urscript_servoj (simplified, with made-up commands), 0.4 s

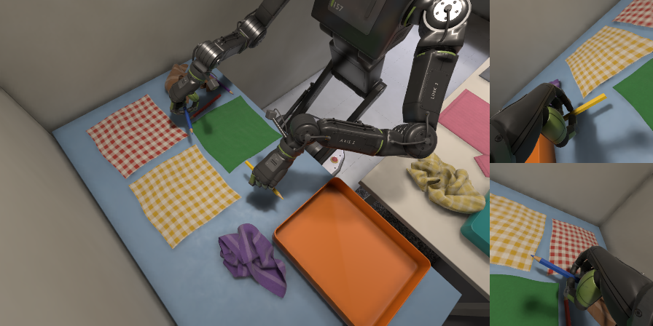R joints 35 12 -22 84 3 -79 43, 612 -188 76, 7 11 -99, 93 -37 2, 0, tips 17 35 106, 19 56 108, 7 45 64, -10 42 58, -22 41 52. L joints 50 34 -58 91 31 -71 48, 579 170 80, -1 0 -100, -100 0 1, 0, tips 18 -35 107, 19 -56 108, 6 -44 64, -10 -42 58, -22 -41 52. Torso joints 440. Base. Camera 869 363 830, -34 -32 -88, -76 65 5
right: servoj([0.6051, 0.2135, -0.3792, 1.4687, 0.0515, -1.3810, 0.7559])
right: rq_move(254)
right: set_thumb([0.017, 0.035, 0.106])
right: set_index([0.019, 0.056, 0.108])
right: set_middle([0.007, 0.045, 0.064])
right: set_ring([-0.010, 0.042, 0.058])
right: set_little([-0.022, 0.041, 0.052])
left: servoj([0.8808, 0.5898, -1.0069, 1.5859, 0.5411, -1.2470, 0.8413])
left: rq_move(254)
left: set_thumb([0.018, -0.035, 0.107])
left: set_index([0.019, -0.056, 0.108])
left: set_middle([0.006, -0.044, 0.064])
left: set_ring([-0.010, -0.042, 0.058])
left: set_little([-0.022, -0.041, 0.052])
set_torso([0.440])
set_base([0.000, 0.000, 0.0000])

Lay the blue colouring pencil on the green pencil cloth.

right: servoj([0.4897, 0.2320, -0.4374, 1.6556, 0.0767, -1.4185, 0.7361])
right: rq_move(255)
right: set_thumb([0.018, 0.038, 0.105])
right: set_index([0.019, 0.052, 0.106])
right: set_ring([-0.011, 0.042, 0.058])
right: set_little([-0.021, 0.040, 0.053])
left: servoj([0.8809, 0.5886, -1.0073, 1.5839, 0.5409, -1.2463, 0.8407])
left: rq_move(255)
left: set_thumb([0.018, -0.039, 0.105])
left: set_index([0.020, -0.052, 0.105])
left: set_ring([-0.010, -0.042, 0.057])
left: set_little([-0.021, -0.040, 0.053])
set_base([0.000, 0.000, 0.0004])
